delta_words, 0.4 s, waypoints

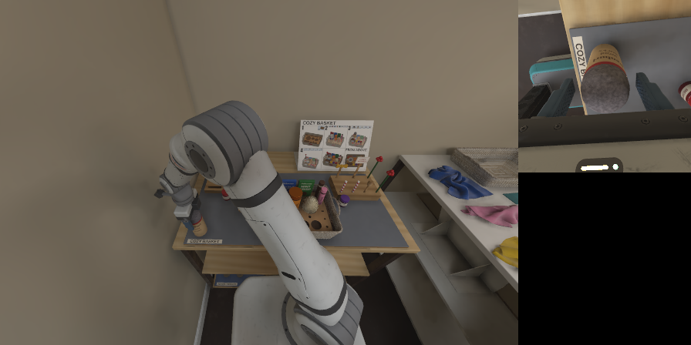R -263 620 372, 0 100 0, 2 0 100, 81. Base. Camera 748, 0 70 71, 100 0 0

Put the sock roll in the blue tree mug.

R down 1 tipaway 0 close 40 B500500500
